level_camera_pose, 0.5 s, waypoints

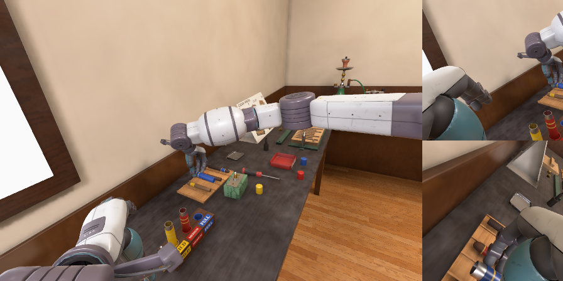R -117 516 825, -4 100 -5, 51 7 86, 21, tips 22 37 153, 33 79 155, 9 79 154. L -182 328 288, 1 89 46, 48 40 -78, 119, tips 22 14 152, 30 -130 154, 6 -130 154. Base. Camera 592, -4 40 92, 100 10 0
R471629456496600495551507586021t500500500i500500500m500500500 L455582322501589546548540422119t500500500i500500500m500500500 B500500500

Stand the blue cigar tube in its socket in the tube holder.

R473616435453585478510530595007t501510497i499495499m500495498
